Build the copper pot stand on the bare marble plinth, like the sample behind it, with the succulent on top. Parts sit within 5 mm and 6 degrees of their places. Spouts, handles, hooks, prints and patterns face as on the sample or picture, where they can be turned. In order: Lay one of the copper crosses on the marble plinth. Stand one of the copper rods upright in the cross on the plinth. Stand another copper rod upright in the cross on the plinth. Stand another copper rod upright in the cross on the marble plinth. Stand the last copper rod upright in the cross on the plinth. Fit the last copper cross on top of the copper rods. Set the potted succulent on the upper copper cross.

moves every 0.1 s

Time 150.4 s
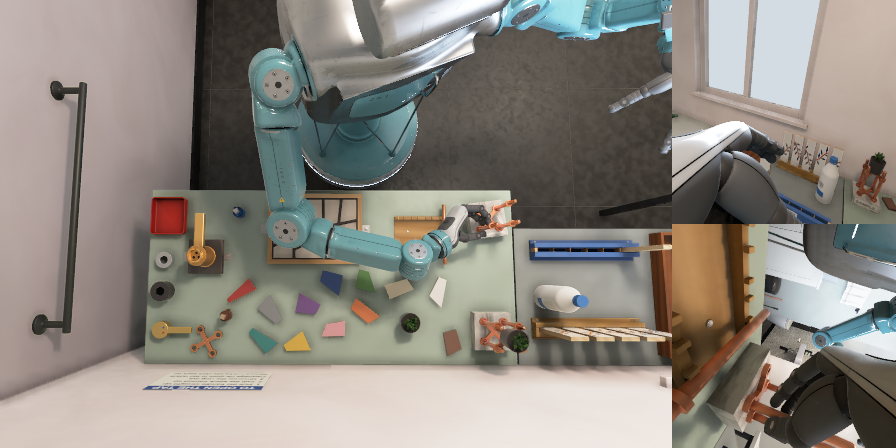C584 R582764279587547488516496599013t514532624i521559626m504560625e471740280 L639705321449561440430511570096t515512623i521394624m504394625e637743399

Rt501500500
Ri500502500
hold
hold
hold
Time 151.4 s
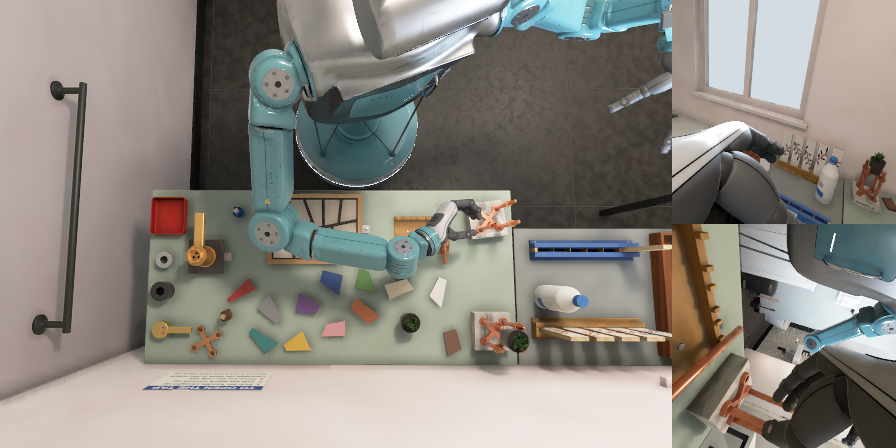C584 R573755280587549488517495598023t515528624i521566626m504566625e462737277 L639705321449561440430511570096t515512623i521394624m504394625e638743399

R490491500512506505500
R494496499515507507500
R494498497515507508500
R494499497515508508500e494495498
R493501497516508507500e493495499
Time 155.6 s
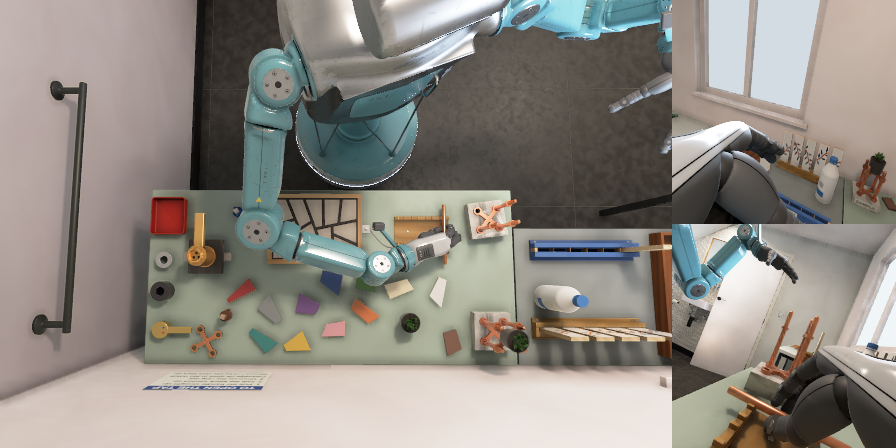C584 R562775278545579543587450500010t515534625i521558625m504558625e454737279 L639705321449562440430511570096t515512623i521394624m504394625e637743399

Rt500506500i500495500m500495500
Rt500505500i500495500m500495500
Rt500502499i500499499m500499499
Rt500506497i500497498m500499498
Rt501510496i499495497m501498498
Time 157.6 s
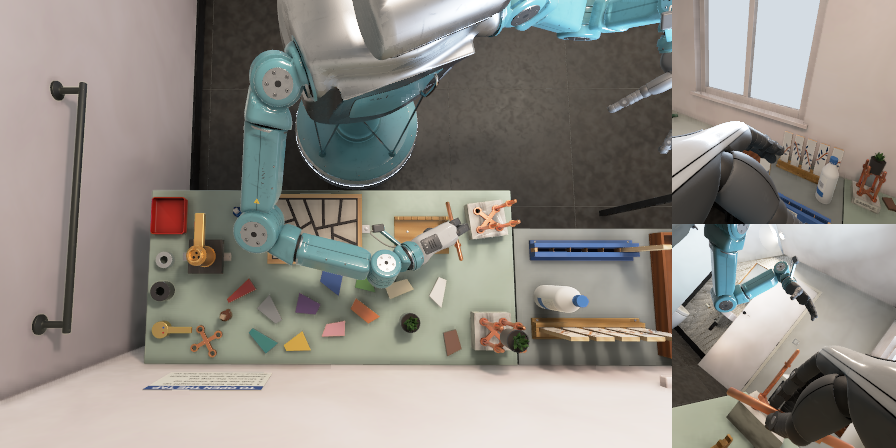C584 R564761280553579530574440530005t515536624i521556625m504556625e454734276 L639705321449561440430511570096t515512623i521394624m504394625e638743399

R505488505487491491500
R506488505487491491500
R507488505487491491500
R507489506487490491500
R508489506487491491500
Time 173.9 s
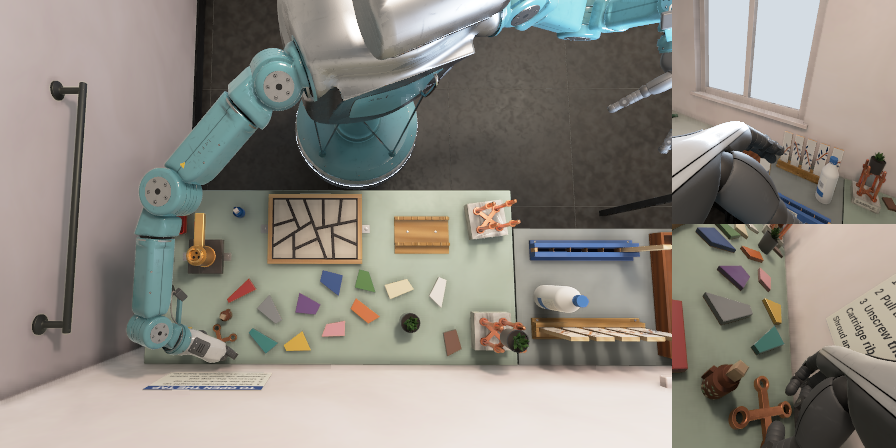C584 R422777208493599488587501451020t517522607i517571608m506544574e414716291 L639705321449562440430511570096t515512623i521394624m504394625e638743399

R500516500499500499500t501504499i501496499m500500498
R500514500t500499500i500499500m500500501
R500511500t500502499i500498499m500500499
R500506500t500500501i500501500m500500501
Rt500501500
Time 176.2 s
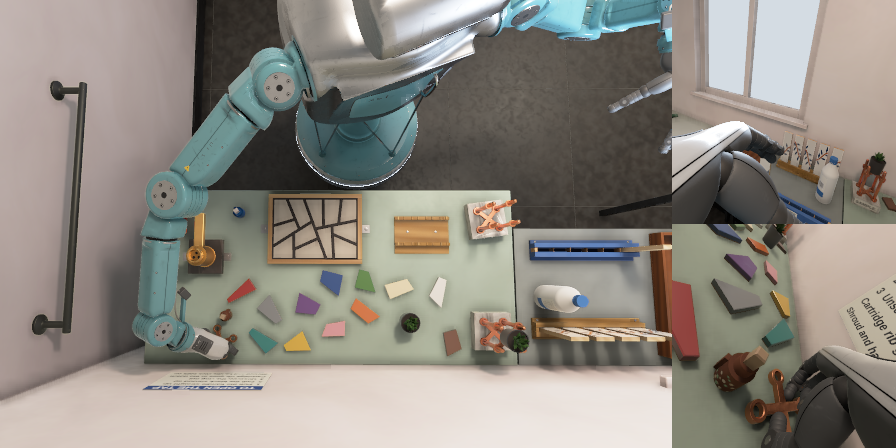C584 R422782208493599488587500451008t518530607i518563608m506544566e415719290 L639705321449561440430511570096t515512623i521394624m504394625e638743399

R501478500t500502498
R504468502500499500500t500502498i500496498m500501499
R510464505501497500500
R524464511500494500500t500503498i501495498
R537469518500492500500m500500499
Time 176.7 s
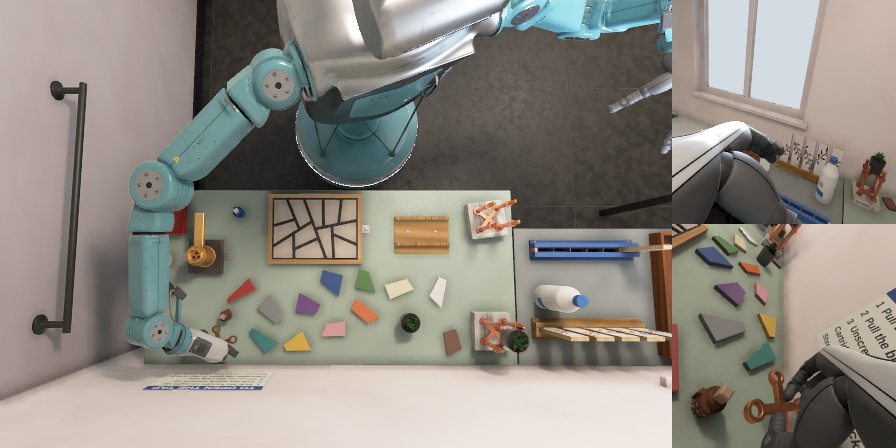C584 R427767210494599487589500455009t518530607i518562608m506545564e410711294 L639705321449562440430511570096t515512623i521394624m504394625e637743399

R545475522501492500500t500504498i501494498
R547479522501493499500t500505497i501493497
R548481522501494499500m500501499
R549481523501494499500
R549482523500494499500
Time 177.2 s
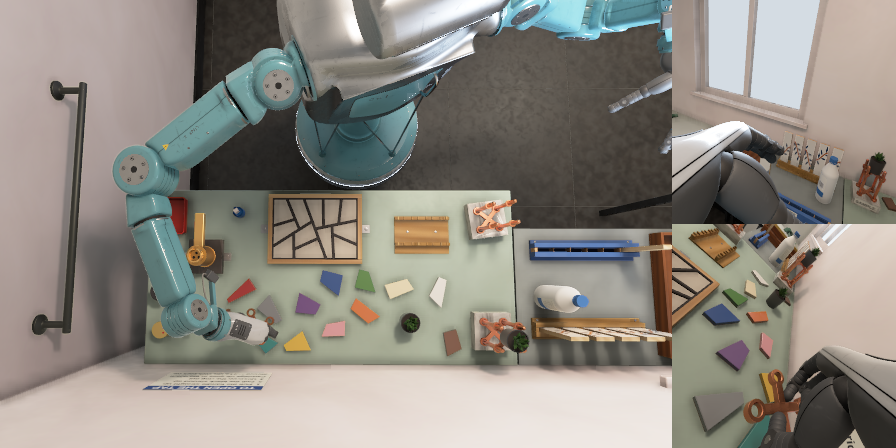C584 R452755222495599488594500467009t518530607i518562608m506545563e405706299 L639705321449562440430511570096t515512623i521394624m504394625e637743399

R549484523500495499500
R549485522501495500500
R550485522501495500500e508501489
R550486523500495499500
R550486524500496499500
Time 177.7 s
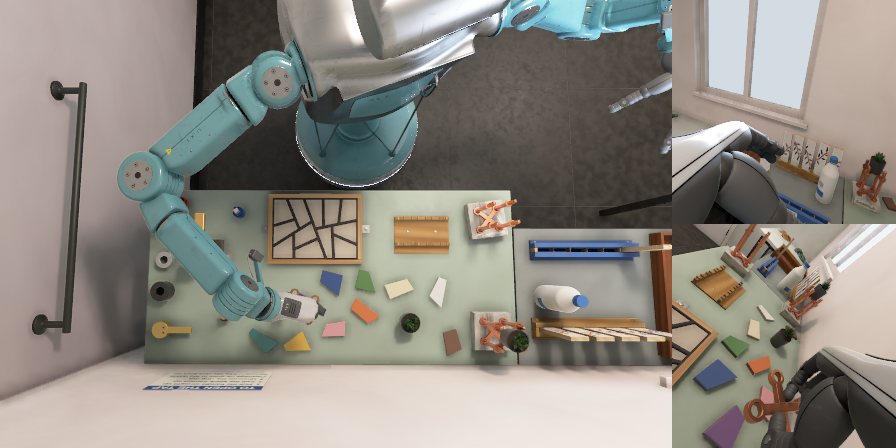C584 R479747234496599487597500475009t518530607i518562608m506545563e408706295 L639705321449562440430511570096t515512623i521394624m504394625e638743399

R549487523501496499500
R549487523501496500500
R550488523500495500500
R550488523500495499500
R550489523501496499500
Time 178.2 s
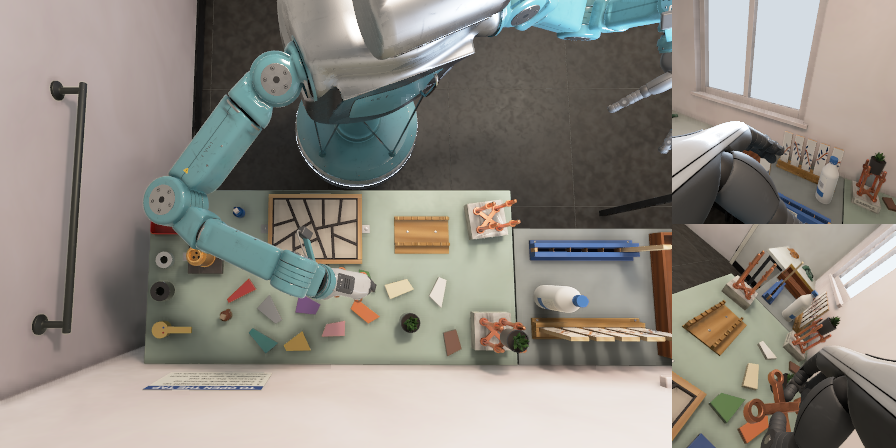C584 R505741246498599488599500483009t518530607i518562608m506545563e420711284 L639705321449562440430511570096t515512623i521394624m504394625e638743399

R550489523501496500500
R550490524500495500500e539501477
R550490524500495499500e541499479
R550490524500496499500e544499481
R551491523500496500500e548498483
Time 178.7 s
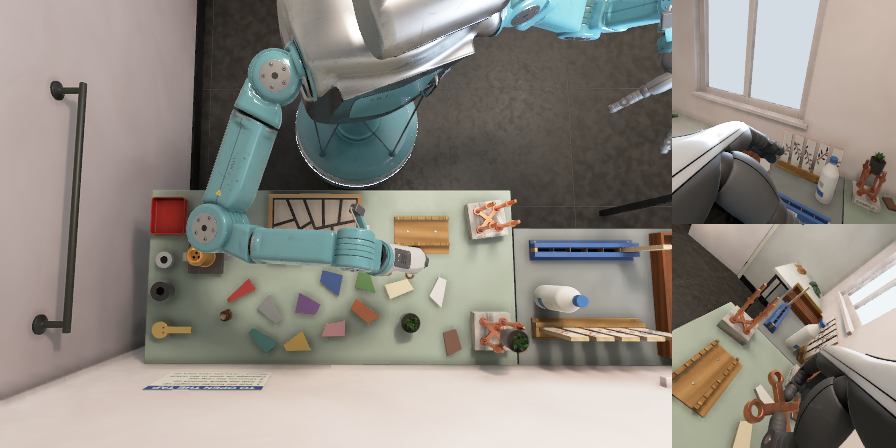C584 R532736258499599488600500491009t518530607i518562608m506545563e441712272 L639705321449562440430511570096t515512623i521394624m504394625e638743399

R551491523500495500500
R550492524501495499500
R550493524501495499500
R550494523500495499500
R551495524500494500500
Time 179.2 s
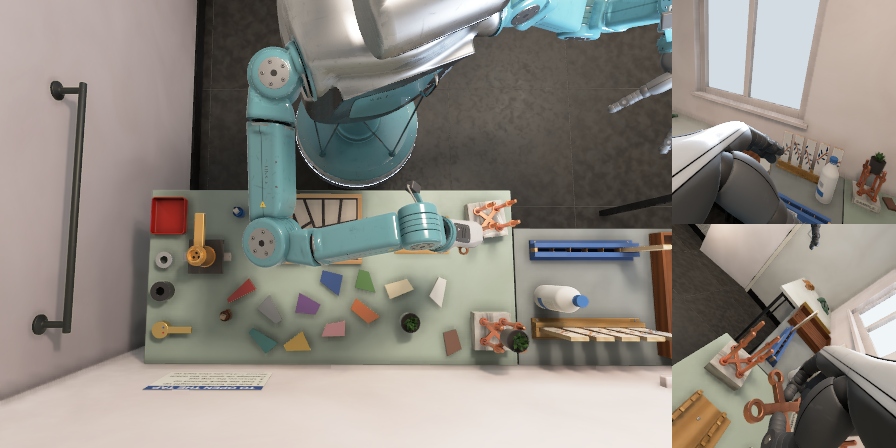C584 R559732270500599489600500500009t518530607i518562608m506545563e468710267 L639705321449562440430511570096t515512623i521394624m504394625e638743399

R551497524500494500500
R551499524500493499500
R549502522500493499500
R541507519500493499500
R531513515500494499500e526502510
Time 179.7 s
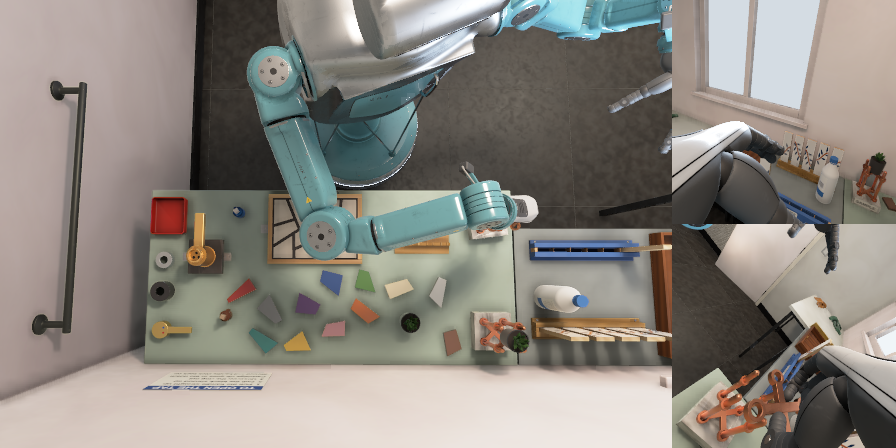C584 R585733282501599489599500512009t518530607i518562608m506545563e494708271 L639705321449562440430511570096t515512623i521394624m504394625e638743399

R517517508e512505506
R506517502
R500511500
hold
hold
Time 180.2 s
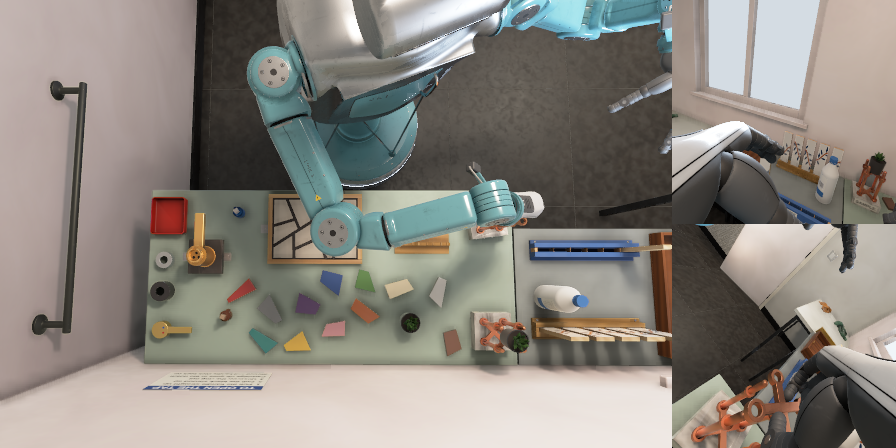C584 R589739284502599489599500515009t518530607i518562608m506545563e497711273 L639705321449562440430511570096t515512623i521394624m504394625e637743399

hold
R500506500501498501500
R501512500502497502500
R501514500
R500511500
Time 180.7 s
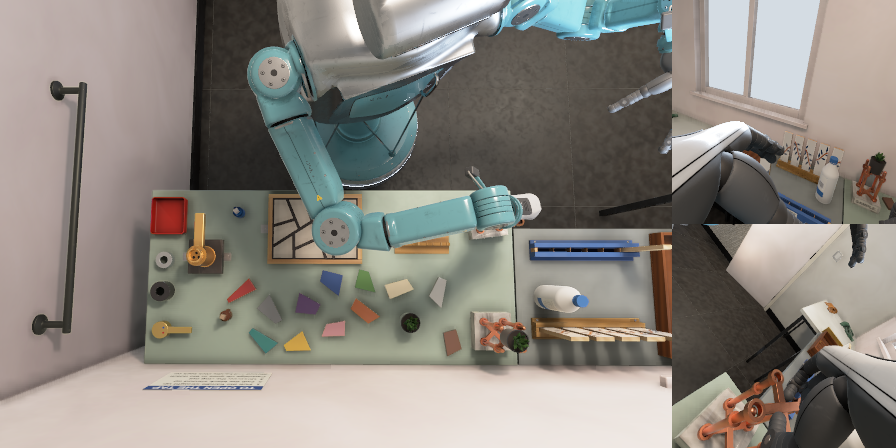C584 R589744284500600491598501517009t518530607i518562608m506545563e497713274 L639705321449561440430511570096t515512623i521394624m504394625e637743399

R500512500
R500515500
R500516500
R500514500
R500509500
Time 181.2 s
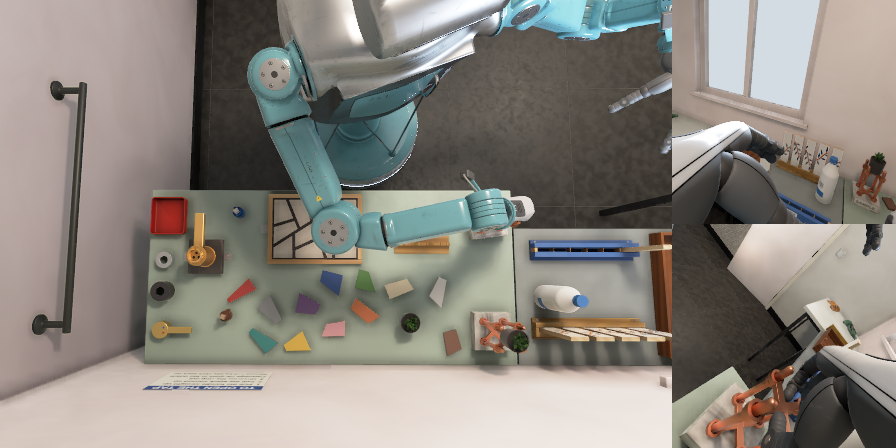C584 R589751284501600491598501517009t518530607i518562608m506545563e496717274 L639705321449561440430511570096t515512623i521394624m504394625e637743399

hold
Rt499504498
hold
hold
Rt500502499i501496498
Rt501500500i500499500
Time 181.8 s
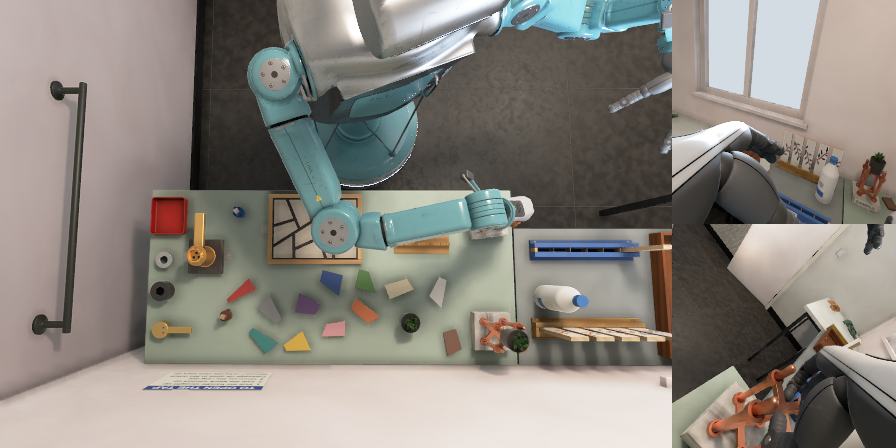C584 R589752284501600491598501517009t518530607i518562608m506545563e496718275 L639705321449562440430511570096t515512623i521394624m504394625e637743399

Rt500499500i500501500
Rt500498500i500502500
Rt500497500i500503500
Rt500496500i500503500
Rt499497500i499504500
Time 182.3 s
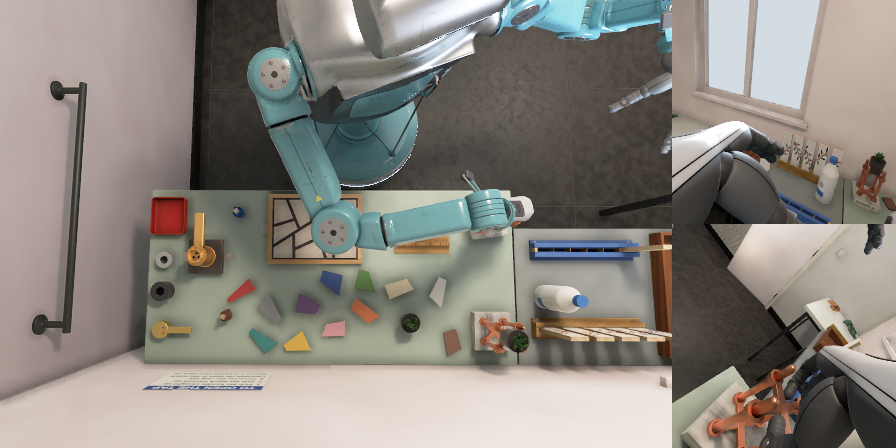C584 R589752284501600491598501517014t518527607i518565608m506545563e496718275 L639705321449561440430511570096t515512623i521394624m504394625e637743399

Rm500499502
Rm500498506
Ri500501499m500498507
R500497500m500499507
R500491500m500500506
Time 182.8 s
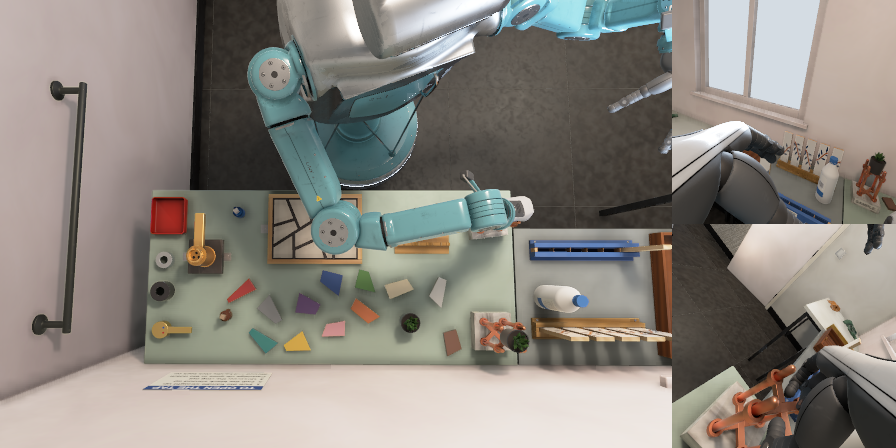C584 R589751284501600491598501517016t517525607i517568608m506543570e496717274 L639705321449561440430511570096t515512623i521394624m504394625e637743399

R500484500
R500478500
R500474500
R500471500
R501474500
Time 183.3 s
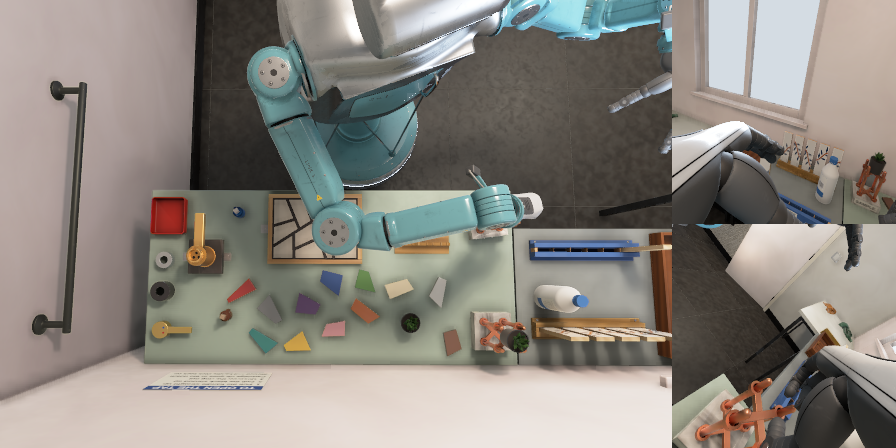C584 R589740284501600491598501517016t517525607i517569608m506543574e497711274 L639705321449561440430511570096t515512623i521394624m504394625e637743399

R501479500
R500486500m500500501
hold
hold
hold
Rt500500501i500501503
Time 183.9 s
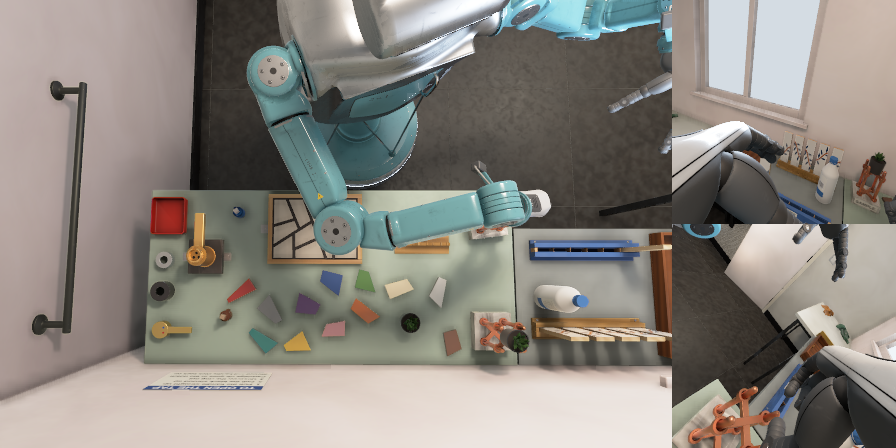C584 R589733284501600491598501517016t517525607i517569608m506543574e499708273 L639705321449561440430511570096t515512623i521394624m504394625e637743399

Rt501495508i499508511m499501511
Rt501482516i501522517m498512532
Rt501472515i503529513m498540546
Rt499472508i504523505m499559537
Rt498480501i504511500m500542518
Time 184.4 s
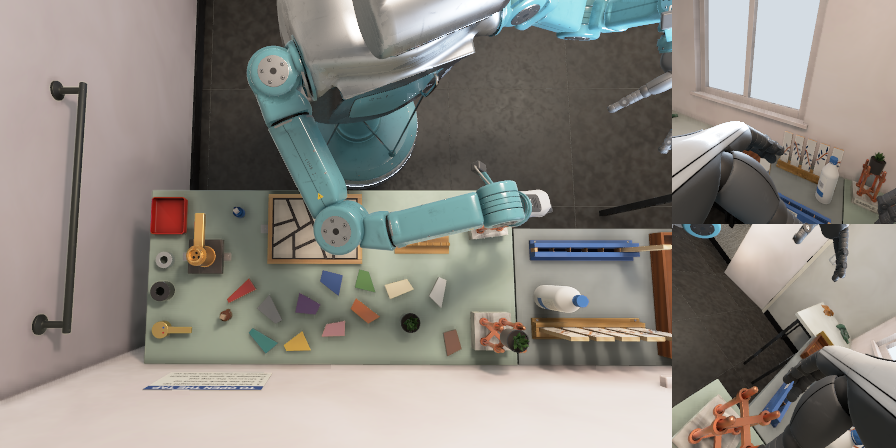C584 R589733284501600491598501517086t517494625i520601625m504590626e499708273 L639705321449561440430511570096t515512623i521394624m504394625e637743399

Rt497490499i502506499m500523502
Rm500511499
hold
hold
R496495498497499499500t500505501i500495501m500493500
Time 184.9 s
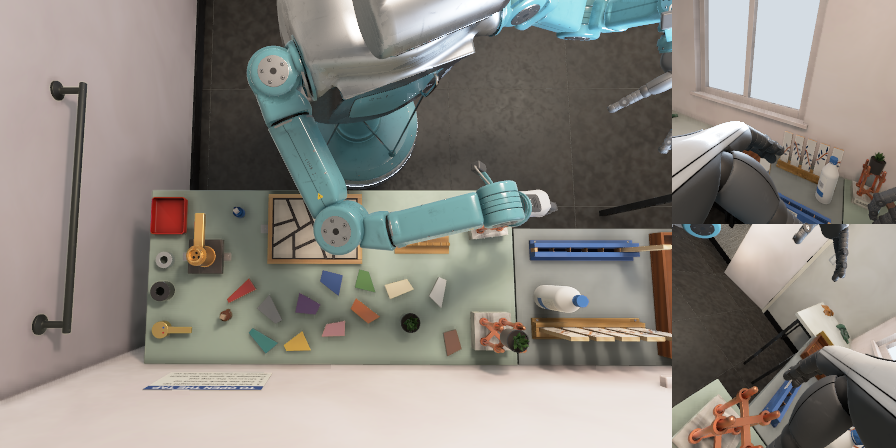C584 R589733284501600491598501518096t515488623i521604625m504606625e499708273 L639705321449561440430511570096t515512623i521394624m504394625e637743399

R491491495494497498500t500511502i500489501m500488500
R479492488490496497500t500514501i500490500m500489500e477494489
R468497480487496496500i500494499m500495500e463498486
R460503474486496496500t500502500i500500499m500495500
R457509471487496496500t500499500m500499500
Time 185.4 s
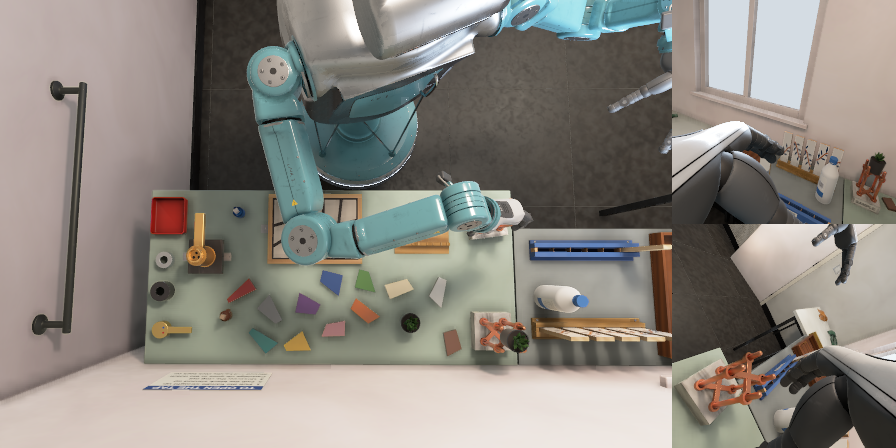C584 R575731274508595470597499524076t515502625i521592626m504592625e484707268 L639705321449561440430511570096t515512623i521394624m504394625e638743399

R456513469488496496500t500504500i500498500m500498500
R457515469489496497500t500501500i500499500m500498500
R458517469490496497500m500499500
R460519468490497497500t500504500i500496500m500497500
R461521466490497497500t500499500i501500500m500499500
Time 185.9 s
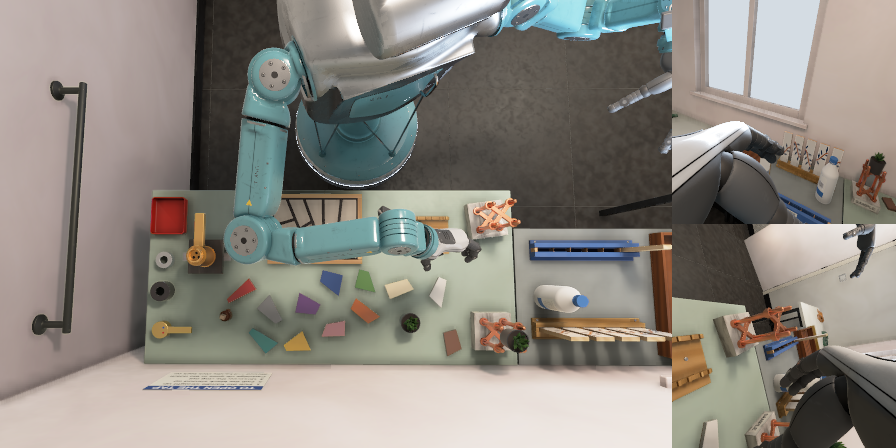C584 R553740257517587453595498531070t515505625i521589626m504590625e456715269 L639705321449561440430511570096t515512623i521394624m504394625e638743399

R463523466490497497500t500504500i500498500m500498500
R465526465489496497500t500499500i500501500m500501500e458507515
R469529465489496497500m500501500e465506515
R475531465489497497500
R483531467489497497500
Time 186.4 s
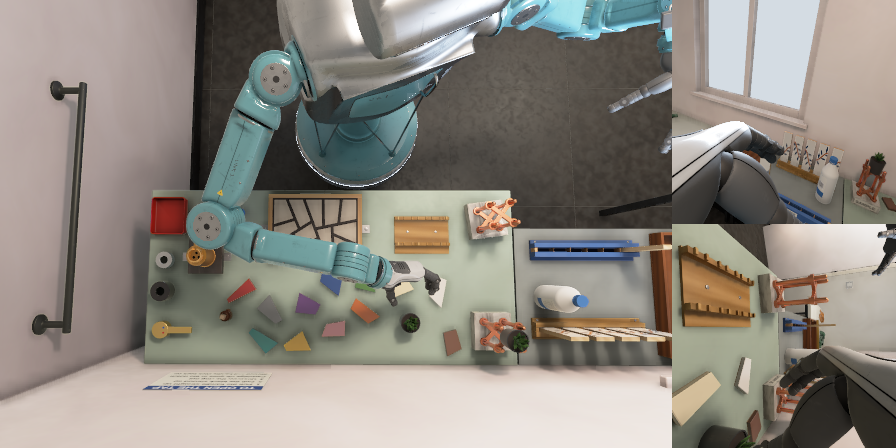C584 R537754238525575439593499538071t515504625i521590626m504590625e436719276 L639705321449561440430511570096t515512623i521394624m504394625e638743399

R492526474492498498500
R498519482496499499500
R501510491
hold
hold
hold
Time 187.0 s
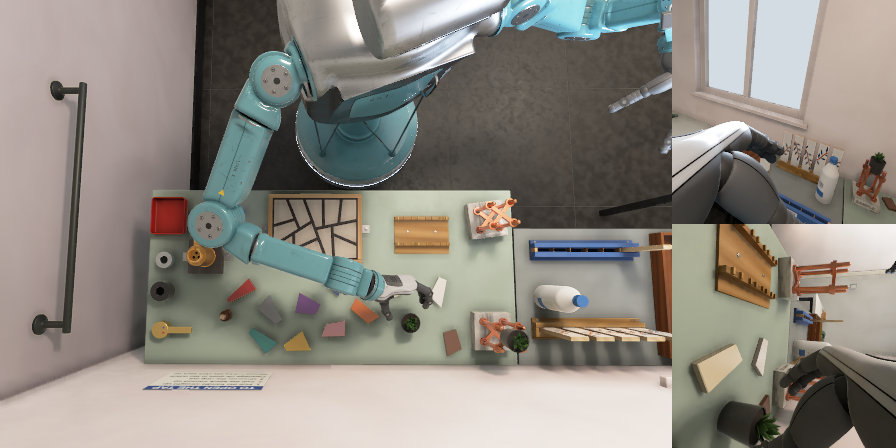C584 R536761231528571435592500539071t515504625i521590626m504590625e435722278 L639705321449562440430511570096t515512623i521394624m504394625e638743399

hold
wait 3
R503505496
R505511491t500501500i500498500m500497500
R506515488t500506500i500493500m500492500
R505515487t500509500i500491500m500495500
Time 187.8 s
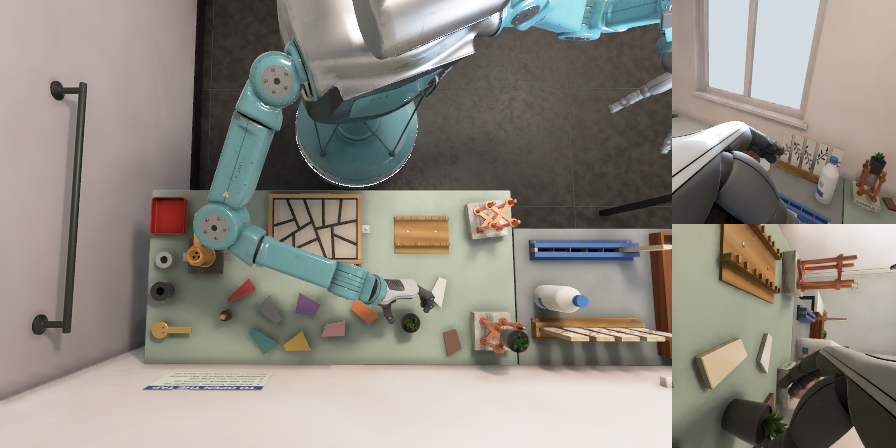C584 R537765228527571435592500539067t515506625i521587626m504587626e438724277 L639705321449562440430511570096t515512623i521394624m504394625e638743399

R505513489i500496500m500495500
R504511491t500502500i500496500m500496500
R503509492t500498500i500499500m500499500
R502508493t500503499i500496499m500499499
R502504496t500501500i500499500m500499500
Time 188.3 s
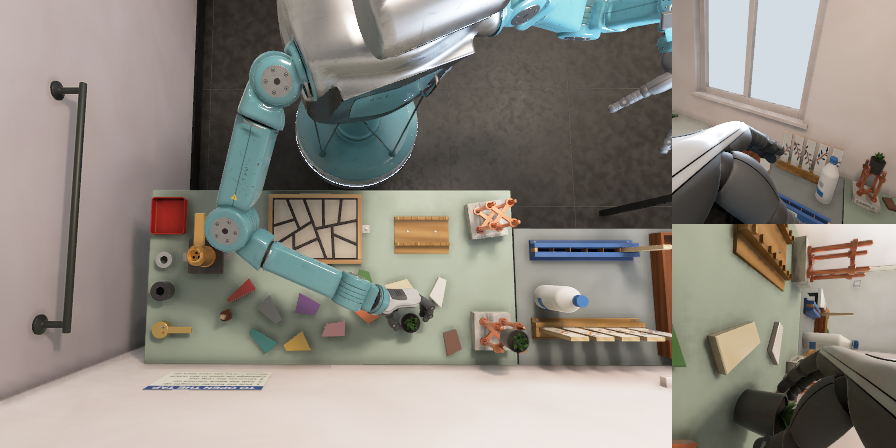C584 R539770223527571435592500539055t515512625i521580625m504582625e442726276 L639705321449562440430511570096t515512623i521394624m504394625e638743399

R501501499t500502500i500498500m500498500
Ri500501500
Rt500502500i500497500m500498500
Rt500504500i500495500m500495500
Rt500504500m500495500
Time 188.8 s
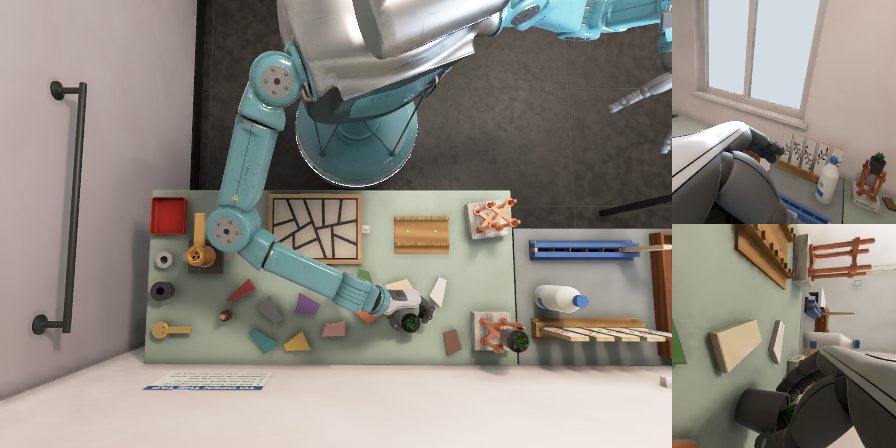C584 R540770223528571435592500539046t515515625i521576625m504577625e442726276 L639705321449562440430511570096t515512623i521394624m504394625e638743399

Rt500505500i500495500m500495500
Rt500505500i500495500m500495500
Rt500499500i501500500m500495500
Rt500503499i500498499m500499499
Rt500510498i500494499m500499499
Rt501517497i499491498m500497499
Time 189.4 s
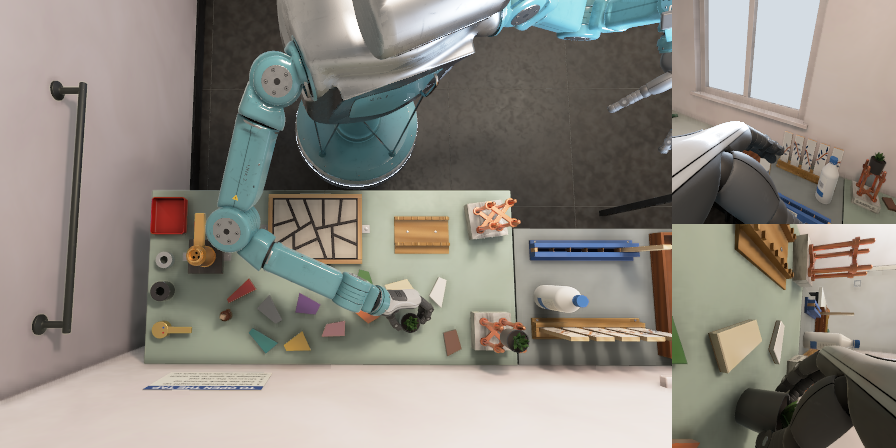C584 R539771223527571435592500539041t515517624i521573625m504574625e442726276 L639705321449561440430511570096t515512623i521394624m504394625e638743399

Rt501517497i499490498m500495499
Ri500489498m500494499
Rt501516497i500489498
hold
hold
R500490500
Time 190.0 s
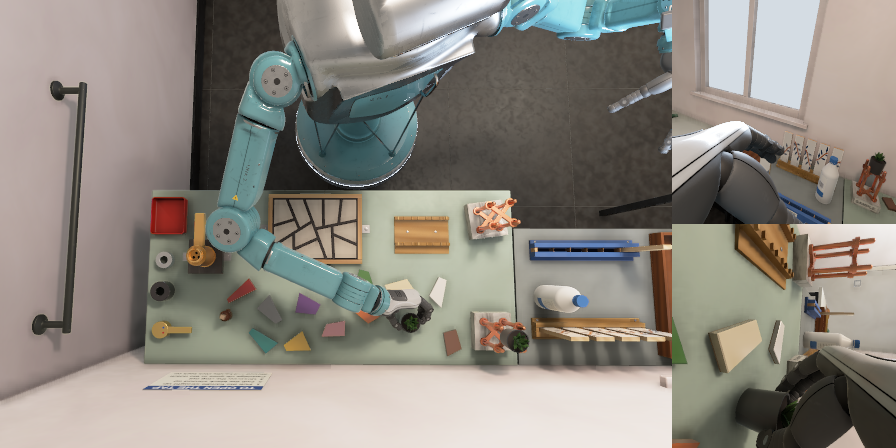C584 R539770223527571435592500539040t515518624i521573625m504573625e442726276 L639705321449562440430511570096t515512623i521394624m504394625e638743399

R501478500
R503466503
R507460509
R513459518
R520460526500499500500e507485493
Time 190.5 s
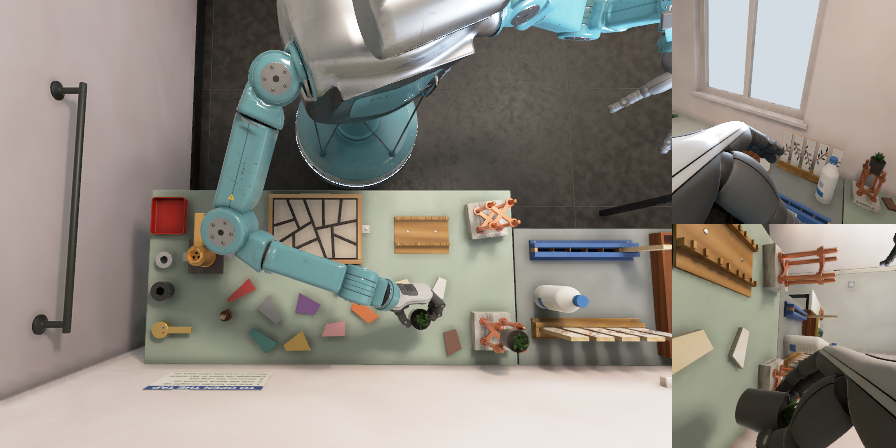C584 R544752228528571435592500539040t515518624i521573625m504573625e442720274 L639705321449562440430511570096t515512623i521394624m504394625e638743399

R525463532e513487492
R528466535e518490491
R529469537
R529471538500499500500
R529472539
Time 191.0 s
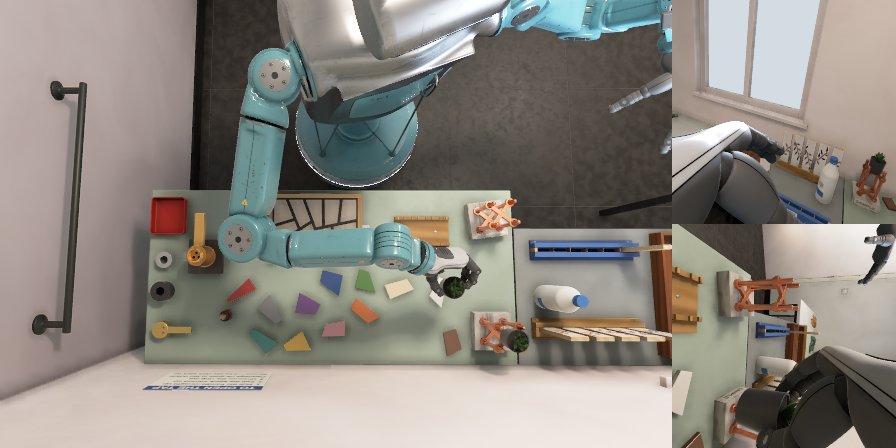C584 R559735247528571435591500540040t515518624i521573625m504573625e453715269 L639705321449562440430511570096t515512623i521394624m504394625e638743399

R530474539500499499500
R531476539
R531478540500499500500
R532480541500499500500
R532483542
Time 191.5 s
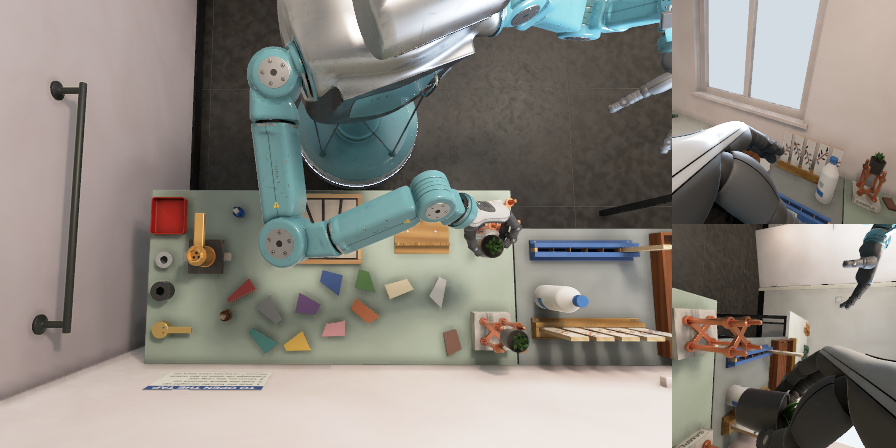C584 R575723268529571436591500541040t515518624i521573625m504573625e473710267 L639705321449562440430511570096t515512623i521394624m504394625e638743399

R532487542500499500500
R532491541
R527502535500499500500e534496509
R519513526e522503508
R509519513500499500500
